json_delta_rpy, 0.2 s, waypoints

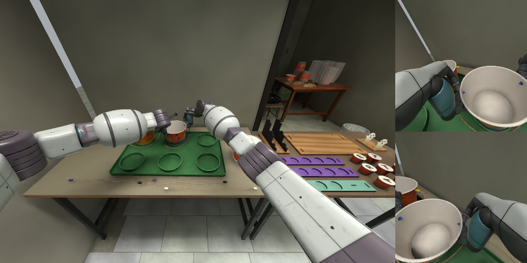R 1025 89 903, -3 34 -94, 94 32 8, 0, tips 21 46 132, 27 69 135, 9 56 78. L 924 230 905, 28 -10 -95, -64 -76 -11, 0, tips 22 -46 133, 28 -69 136, 9 -56 79. Base. Head 0 35. Camera 222 0 1413, 82 0 -57, 0 -100 0

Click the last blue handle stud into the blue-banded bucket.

{"right": {"position": {"x": -1.0, "y": 3.9, "z": -2.0}, "rotation": {"roll": -0.2, "pitch": 0.0, "yaw": 0.2}, "thumb": {"thumb_x": 2.0, "thumb_y": 5.0, "thumb_z": -2.0}, "index": {"index_x": 1.0, "index_y": -5.0, "index_z": -2.0}, "middle": {"middle_x": 0.0, "middle_y": 0.0, "middle_z": -0.1}}, "left": {"position": {"x": -0.1, "y": -2.0, "z": -1.0}, "rotation": {"roll": 0.2, "pitch": 0.2, "yaw": -0.2}, "thumb": {"thumb_x": 1.0, "thumb_y": -5.0, "thumb_z": -2.0}, "index": {"index_x": 1.0, "index_y": 6.0, "index_z": -2.0}, "middle": {"middle_x": 0.0, "middle_y": 0.0, "middle_z": -0.1}}, "base": {"forward": -0.1, "left": 0.0, "turn_left": 0.0}}
